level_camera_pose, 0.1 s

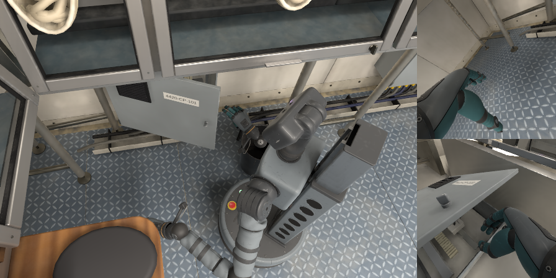R 123 1136 840, -57 27 78, -40 -92 3, 20, tips 15 30 124, 24 65 126, 7 65 125, -10 40 66, -21 39 60. L -196 1231 294, -15 99 4, 95 15 -28, 96, tips 15 12 123, 21 -106 124, 4 -106 125, -13 -107 122, -28 -104 102. Camera 1642, 2 86 51, 100 -3 0
R531784460443527578460408503020t500500500i500500500m500500500r500500500l500500500 L451808323485599504595515472096t500500500i500500500m500500500r500500500l500500500

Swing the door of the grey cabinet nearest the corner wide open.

R522783463432527568465406503020t500499500
